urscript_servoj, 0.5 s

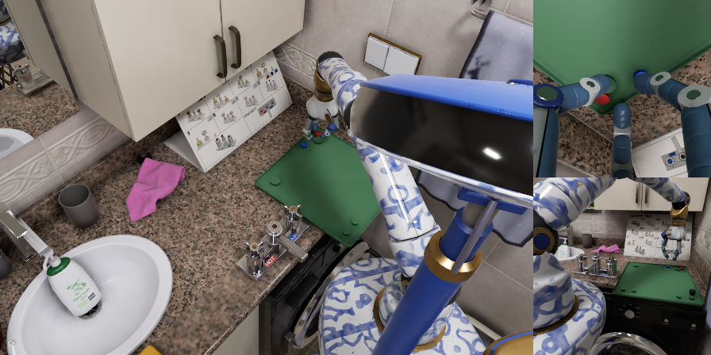R joints -13 51 -24 67 23 64 -68, 656 13 83, 4 3 -100, 55 83 5, 26, tips 0 -21 146, 18 11 147, -18 10 146. Torso joints 569. Base. Camera -261 428 1071, 61 -17 -77, -26 -97 1
servoj([-0.2353, 0.8953, -0.4224, 1.1622, 0.3977, 1.1194, -1.1913])
rq_move(208)
set_thumb([0.000, -0.021, 0.146])
set_index([0.018, 0.011, 0.147])
set_middle([-0.018, 0.010, 0.146])
set_torso([0.569])
set_base([0.000, 0.000, 0.0000])

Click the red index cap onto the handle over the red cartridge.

servoj([-0.1264, 1.1185, -0.4366, 0.7556, 0.4183, 1.2629, -1.0175])
set_middle([-0.018, 0.011, 0.146])
